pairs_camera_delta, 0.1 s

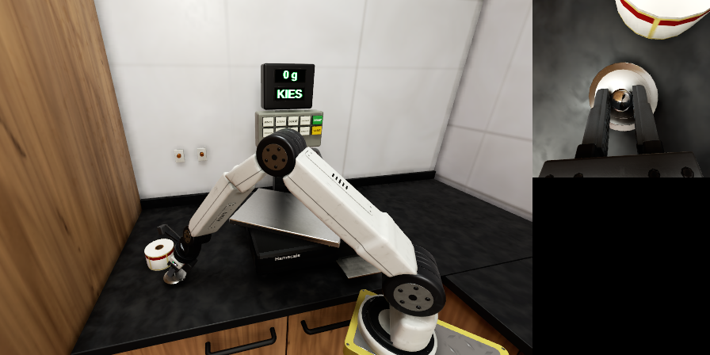R -280 281 715, -52 69 50, 36 -36 86, 19. Camera 573, 0 -92 -39

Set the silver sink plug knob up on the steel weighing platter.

position x=+0 y=-31 z=-14 rotation rx=+0.0 ry=-1.8 rz=-0.8 grip=-18
